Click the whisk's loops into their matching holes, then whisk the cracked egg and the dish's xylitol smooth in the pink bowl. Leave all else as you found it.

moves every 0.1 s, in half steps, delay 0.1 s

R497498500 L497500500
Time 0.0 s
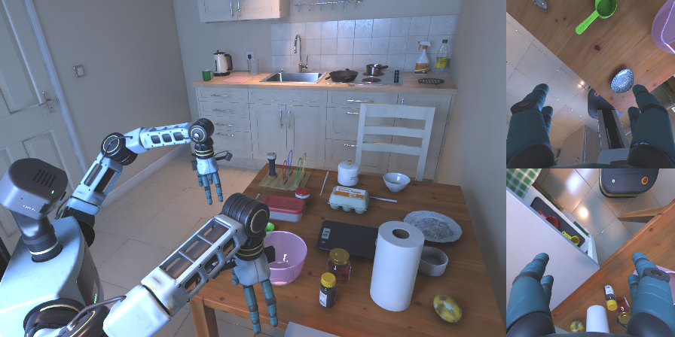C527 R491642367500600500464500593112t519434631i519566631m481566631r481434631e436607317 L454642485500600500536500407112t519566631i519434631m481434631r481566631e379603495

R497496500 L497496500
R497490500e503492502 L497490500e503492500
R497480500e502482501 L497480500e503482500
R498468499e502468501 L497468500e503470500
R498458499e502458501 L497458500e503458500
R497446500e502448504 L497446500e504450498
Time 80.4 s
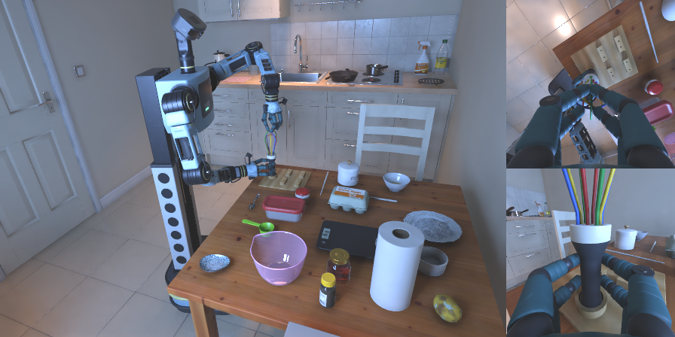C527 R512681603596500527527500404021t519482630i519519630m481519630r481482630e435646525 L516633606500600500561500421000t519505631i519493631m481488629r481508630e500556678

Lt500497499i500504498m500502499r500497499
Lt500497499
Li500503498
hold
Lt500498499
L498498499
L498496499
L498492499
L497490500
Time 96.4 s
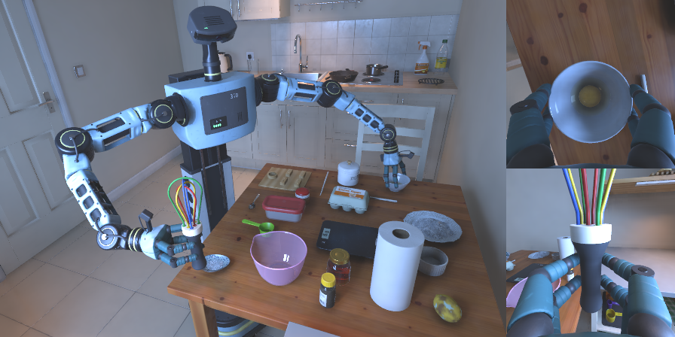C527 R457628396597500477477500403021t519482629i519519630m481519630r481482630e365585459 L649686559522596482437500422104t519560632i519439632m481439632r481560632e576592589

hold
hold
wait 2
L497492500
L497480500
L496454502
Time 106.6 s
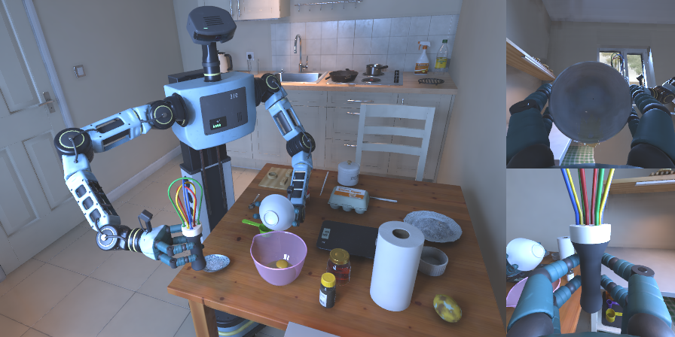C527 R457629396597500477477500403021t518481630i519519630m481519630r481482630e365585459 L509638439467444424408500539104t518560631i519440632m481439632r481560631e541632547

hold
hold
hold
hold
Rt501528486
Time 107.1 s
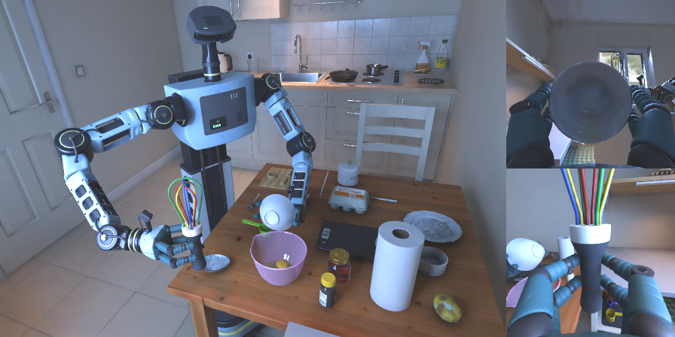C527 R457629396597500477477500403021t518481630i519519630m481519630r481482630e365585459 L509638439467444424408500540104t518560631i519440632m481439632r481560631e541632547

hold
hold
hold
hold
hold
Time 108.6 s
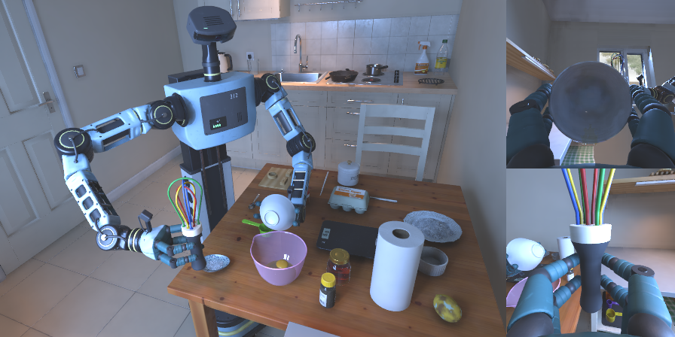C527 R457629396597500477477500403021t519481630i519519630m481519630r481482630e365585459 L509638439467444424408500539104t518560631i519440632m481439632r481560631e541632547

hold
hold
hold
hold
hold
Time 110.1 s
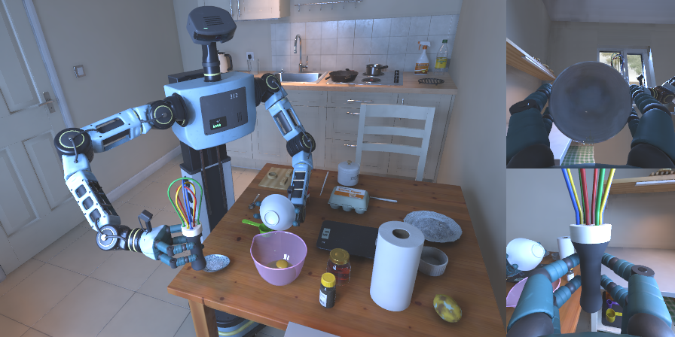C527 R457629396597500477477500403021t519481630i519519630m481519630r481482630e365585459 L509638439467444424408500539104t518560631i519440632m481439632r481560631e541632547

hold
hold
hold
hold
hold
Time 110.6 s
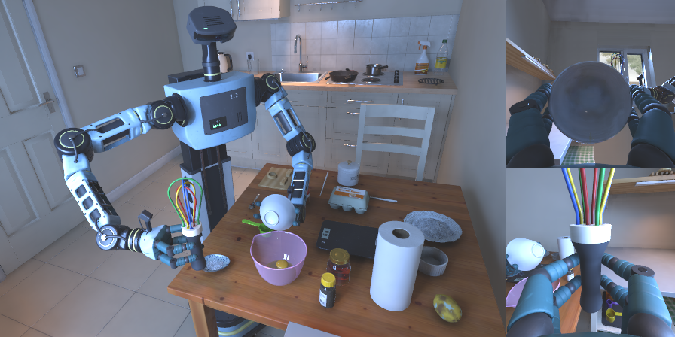C527 R457629396597500477477500403021t519481630i519519630m481519630r481482630e365585459 L509638439467444424408500539104t518560631i519440632m481439632r481560631e541632547

hold
hold
hold
hold
hold
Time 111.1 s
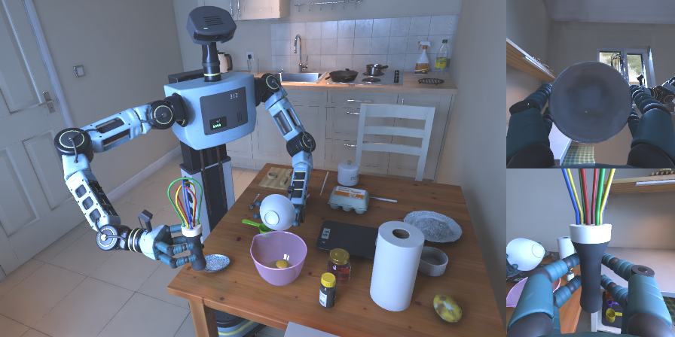C527 R457629396597500477477500403021t519481630i519519630m481519630r481482630e365585459 L509638439467444424408500539104t518560631i519440632m481439632r481560631e541632547

hold
hold
hold
hold
hold
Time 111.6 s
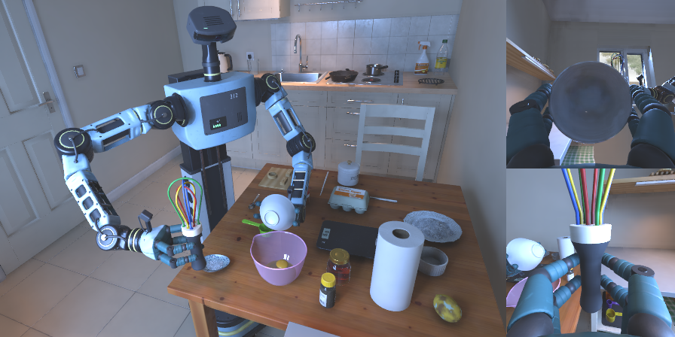C527 R457629396597500477477500403021t519481630i519519630m481519630r481482630e365585459 L509638439467444424408500539104t518560631i519440632m481439632r481560631e541632547

hold
hold
hold
L498508499509500495500
L496520492522500489500
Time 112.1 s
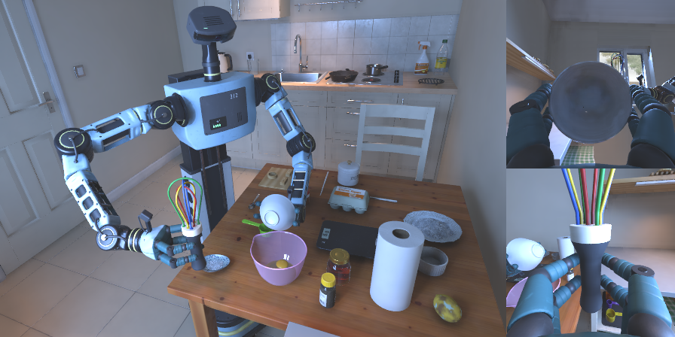C527 R457629396597500477477500403021t519481630i519519630m481519630r481482630e365585459 L509639439467445423408500539104t518560631i519440632m481439632r481560631e541632547

L495536481545500479500
L491546473565500473500
L489546466582500465500
L483536466592500461500
L484520472598500458500
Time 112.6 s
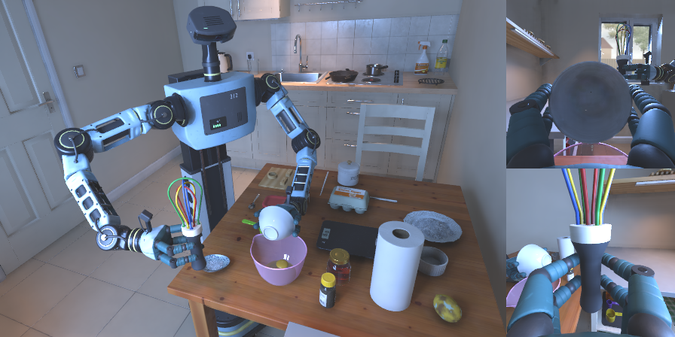C527 R457628396597500478478500403021t519481630i519519630m481519630r481482630e365585459 L507648432462487409408500539104t518560631i519440632m481439632r481560631e549628551

L487504482599502456500e517476483
L492486494598502458500t501489502i500519504m500518504r500484503e513460454
L502474507595500461500
L523470526586494466500
L544472548571490475500
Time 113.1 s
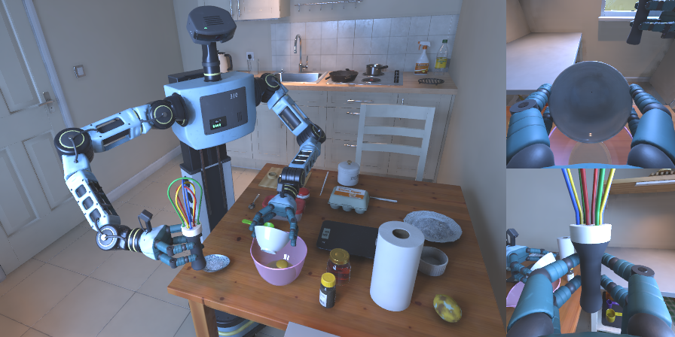C527 R456629396597500477477500403021t519481630i519519630m481519630r481482630e365585459 L506648430467553422408500539104t519560631i519440632m481440632r481560631e553621544

L568476572551484484500
L588482588533478493500
L602486600521474499500
L610490603516472502500
L610492606515472504500
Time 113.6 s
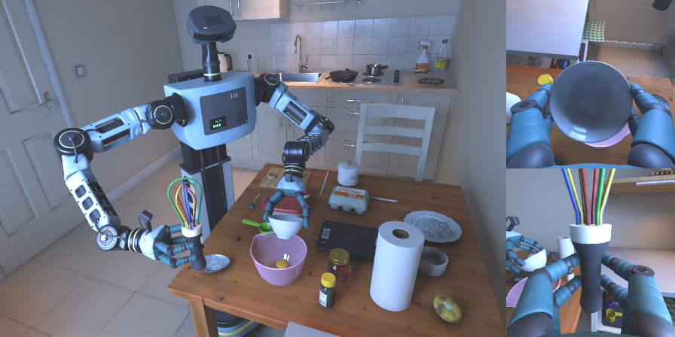C527 R457628396597500478478500403021t519481630i519519630m481519630r481482630e365585459 L520645444480572434404497527104t519560631i519440632m481440632r481560631e563614552

L610492606515472504500
L612490607513470503500
L612492607513470503500
L613492606513470503500
L613492606513472503500
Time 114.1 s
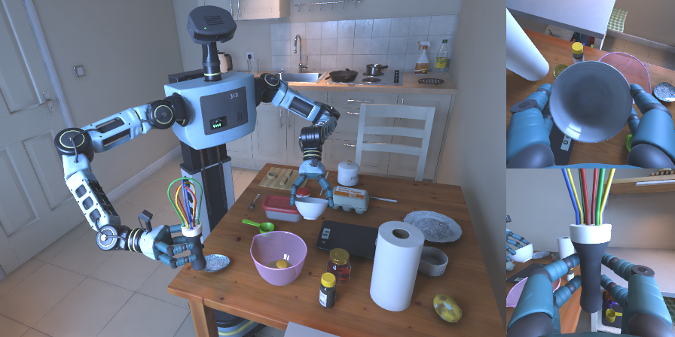C527 R457629396597500478478500403021t519481630i519519630m481519630r481482630e365585459 L542643464491577437400494507104t519560631i519440632m481440632r481560631e571609573

L613490606515472504500
L612490607513472503500
L612492607512470504500
L613492606512470504500
L613490606512470504500
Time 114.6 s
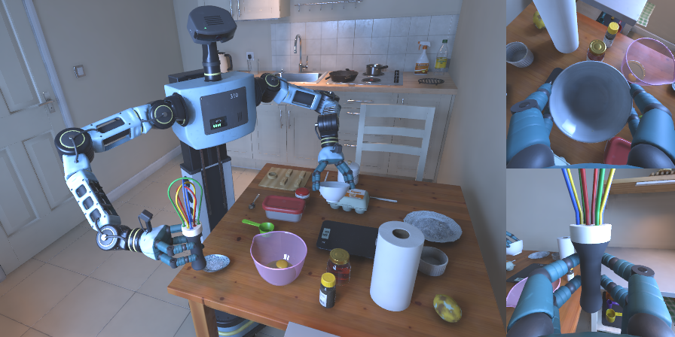C527 R457628396597500478478500403021t519481630i519519630m481519630r481482630e365585459 L563642484500582443401492488104t519560631i519440632m481440632r481560631e574598593

L614490607513470503500
L613488606513470503500
L613490606513470503500
L613488606513470503500
L613490606513470503500
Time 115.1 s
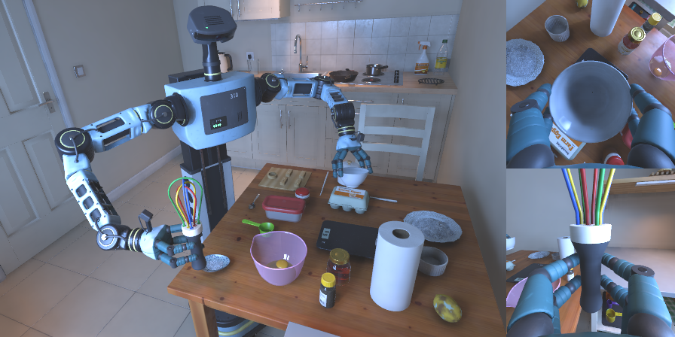C527 R457628396597500478478500403021t519481630i519519630m481519630r481482630e365585459 L586640504508587451406491468104t519560631i519440632m481440632r481560631e571585608

L610490606513470503500t499489502r501484503
L610490606513472503500
L611488604513472503500
L611488604513472503500
L611488604513470503500
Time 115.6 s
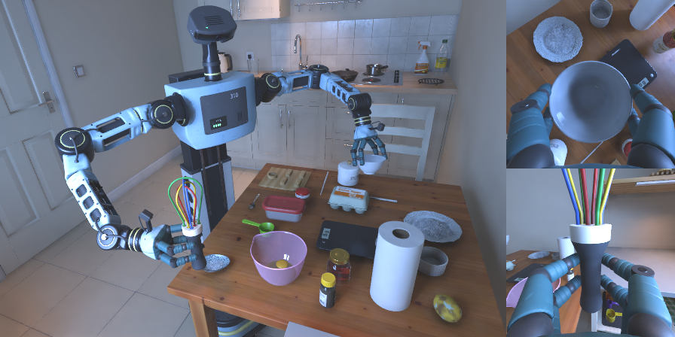C527 R457628396597500478478500403021t519481630i519519630m481519630r481482630e365585459 L610639526515591462415492448104t519560631i519440632m481440632r481560631e567576615

L610488606513470503500
L610490606513470503500
L610490606514470501500
L608490605514470501500
L608494602514472501500
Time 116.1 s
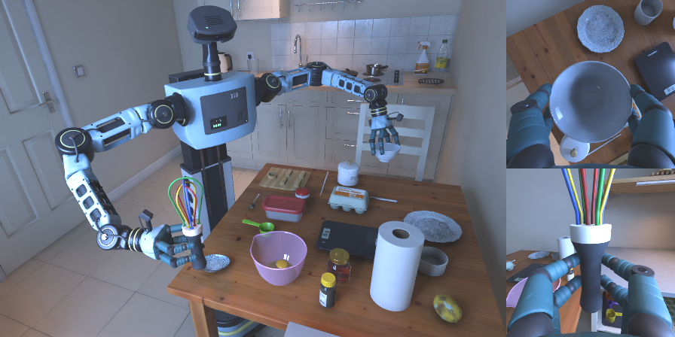C527 R457628396597500478478500403021t519481630i519519630m481519630r481482630e365585459 L630637544519594472426495433104t519560631i519440632m481440632r481560631e567576615

L597510590512474502500
L581534575510478500500i501518503m501518503r501484503
Ri500456466m500456467r500543469 L558570549
L536604526506490499500
L519630508
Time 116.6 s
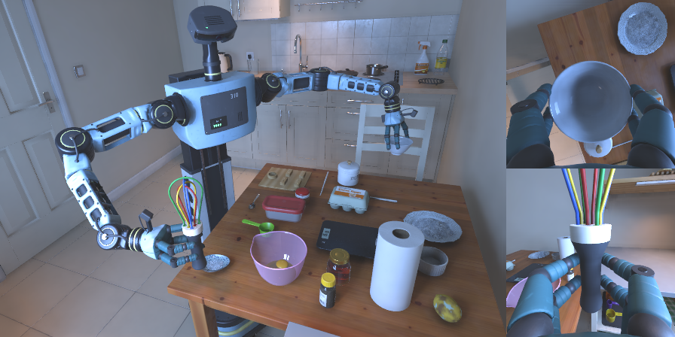C527 R457628396597500477477500403021t519481630i519519630m481519630r481482630e365585459 L647645559521596481437499423104t519560631i519440632m481440632r481560631e570583609

L511644499i501518504m501517504r501484504
L507646495
L504642495
L501626496
L498606496
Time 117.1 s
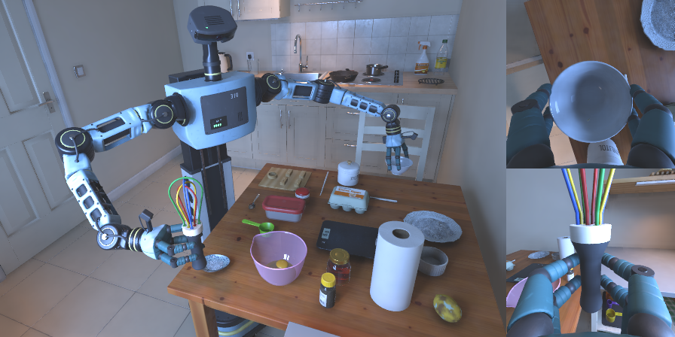C527 R457628396597500477477500403021t519481630i519519630m481519630r481482630e365585459 L650670559521596482438499422104t519560631i519440632m481439632r481560632e572596600

L497582498
L497562498
L497542498
L497526500t499488503i501518503m501517503r501483503
L497514500
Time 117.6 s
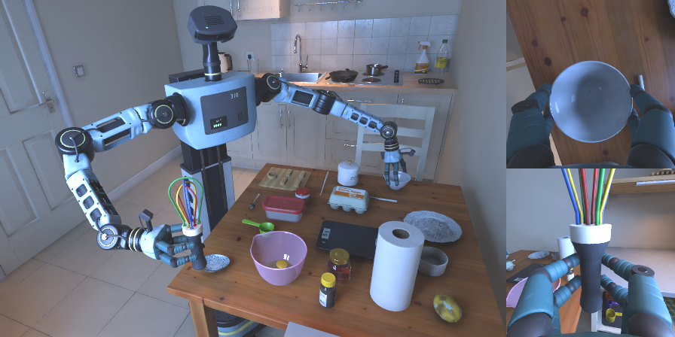C527 R457628396597500477477500403021t519481630i519519630m481519630r481482630e365585459 L650684559521596482438499422104t519560631i519440632m481439632r481560632e572603594

L497506500
hold
hold
hold
hold
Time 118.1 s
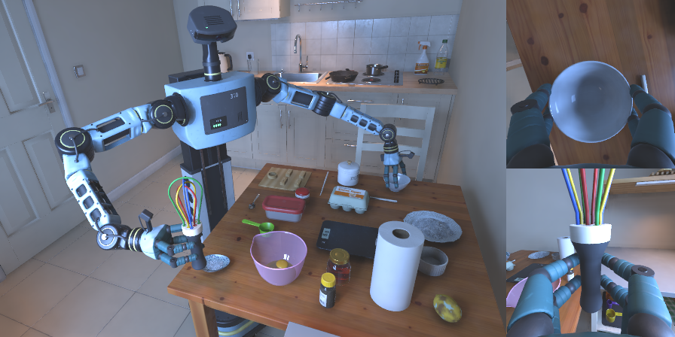C527 R457628396597500477477500403021t519481630i519519630m481519630r481482630e365585459 L650686559522596483438500422104t518560632i519439632m481439632r481560632e572603594

hold
hold
L499500502t500494501i501510502m501510502r501491502
Lt500499500i500501500m500501500r500499500
Lt500502500i500498500m500498500r500502500
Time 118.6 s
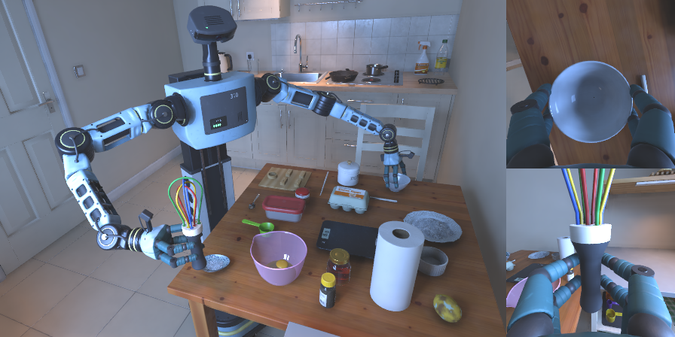C527 R457628396597500477477500403021t519481630i519519630m481519630r481482630e365585459 L650686559522596483438500422105t519560631i519439632m481439632r481560631e572603594

Lt500504500m500498500r500503500
Li500499501m500499501
Lr500501501
hold
hold
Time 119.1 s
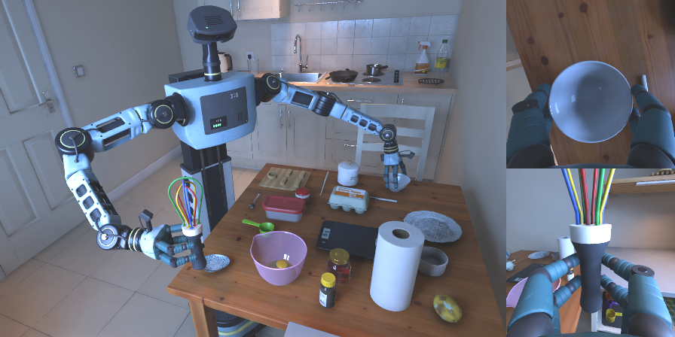C527 R457628396597500477477500403021t519481630i519519630m481519630r481482630e365585459 L650686559522596483438500422112t519565631i519436632m481435632r481565631e572603593

hold
hold
hold
Lm500502501
hold
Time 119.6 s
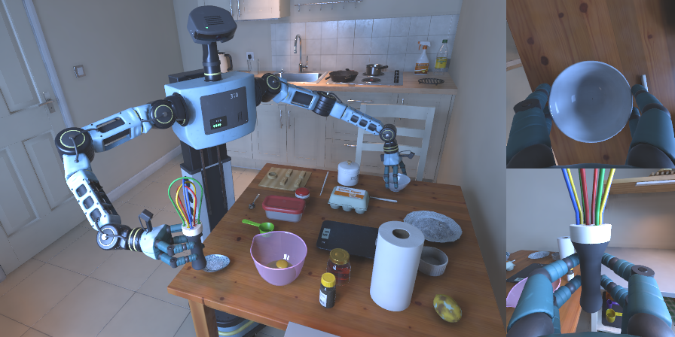C527 R457628396597500477477500403021t519481630i519519630m481519630r481482630e365585459 L650686559522596483438500422112t519565631i519436632m481435632r481565632e572603593

Lr500498501
hold
Lm500502501
L499498502
L499492502m500503501r500498500
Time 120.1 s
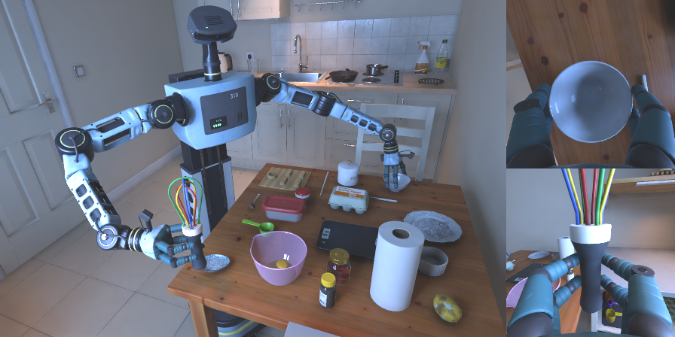C527 R457628396597500477477500403021t519481630i519519630m481519630r481482630e365585459 L650686559522596483438500422112t519565631i519436632m481435632r481565632e572603593

L499478502
L497460500
L494436501
L492416504m500501500r500501500
L488398508t500501500i500499499m500498499r500502499
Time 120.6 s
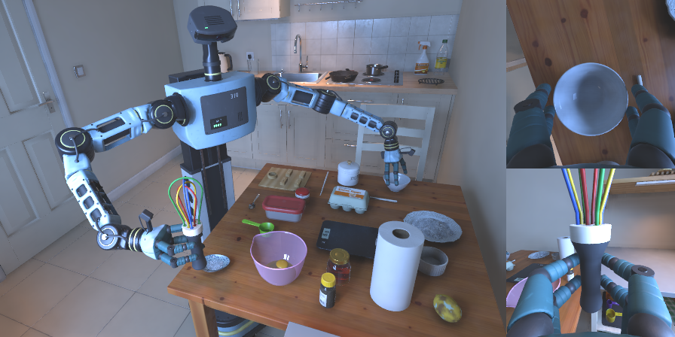C527 R457628396597500477477500403021t519481630i519519630m481519630r481482630e365585459 L649678559522596483438500422112t519565631i519436632m481438633r481563632e572598599

L484384513r500503499
L480386515i500498499m500497498
L482404513
L486432512m500498499
L492460507
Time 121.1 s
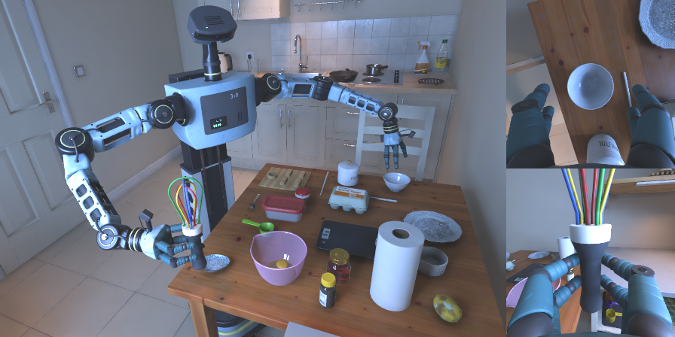C527 R457628396597500478478500403021t519481630i519519630m481519630r481482630e365585459 L647658561522596483438501422112t519566631i519435631m481435631r481566631e571586608

hold
hold
hold
hold
hold
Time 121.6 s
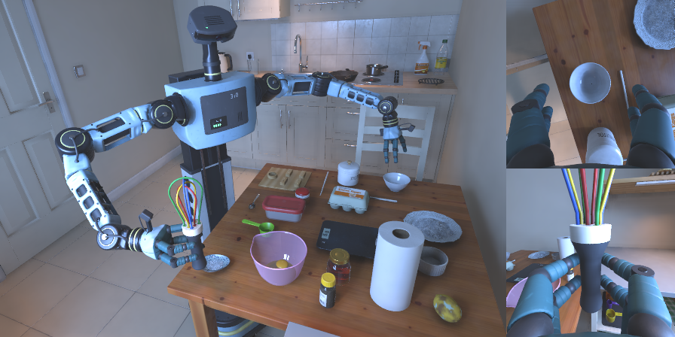C527 R457628396597500477477500403021t519481630i519519630m481519630r481482630e365585459 L646656561522596483438500422112t519566631i519435631m481434631r481566631e570585609

hold
L497500500
hold
hold
hold
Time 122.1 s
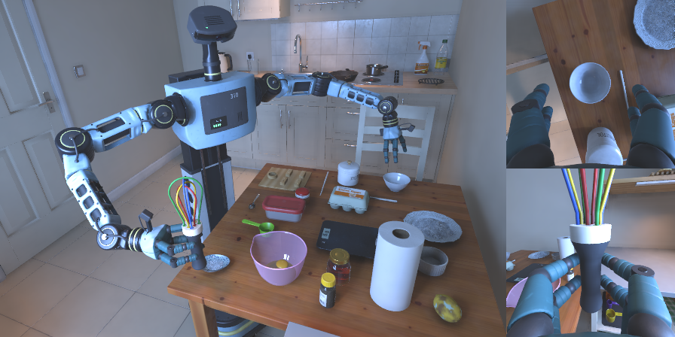C527 R457628396597500477477500403021t519481630i519519630m481519630r481482630e365585459 L646656561522596483438500422112t519566631i519435631m481434631r481566631e570585609

hold
B497496491
B490489475
B482481457
B477475444
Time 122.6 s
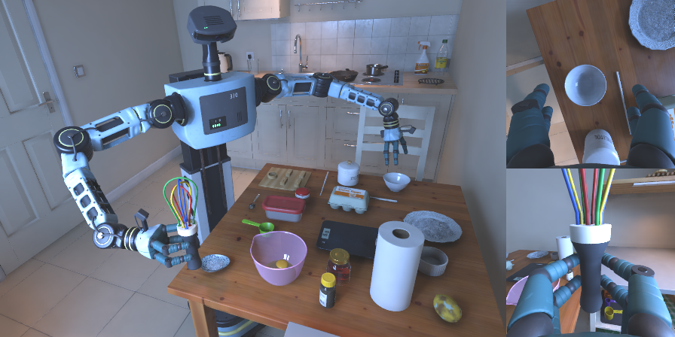C527 R442628397596501471471500404021t519481630i519519630m481519630r481482630e354585466 L642657549520596481433499426112t519566631i519435631m481434631r481566631e568585602

B474472436
B474472436
B476475443
B482481456
B489489473
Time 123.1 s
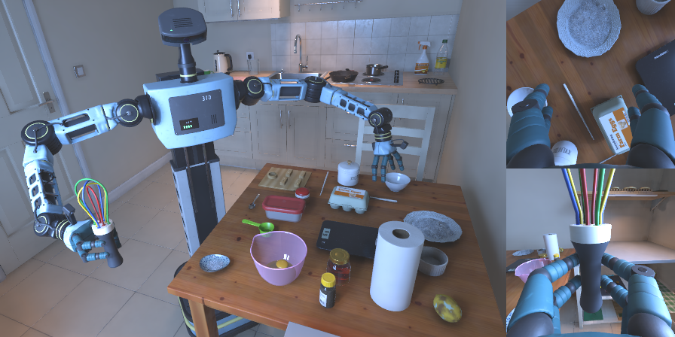C527 R390629405588500452452500412021t519481630i519519630m481519630r481482630e320585491 L617655513516596478419500442112t519566631i519435631m481434631r481566631e558585580

hold
hold
hold
hold
hold
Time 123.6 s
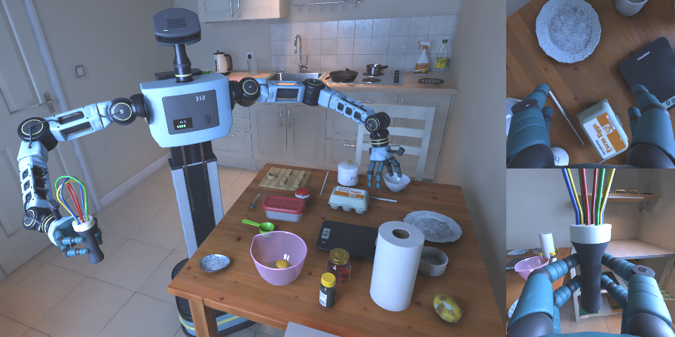C527 R388628406587500451451500413021t519481630i519519630m481519630r481482630e318585493 L616657510515596477418500443112t519566631i519435631m481434631r481566631e557585578

hold
hold
hold
L485500496500502500500
L463498488502504501500
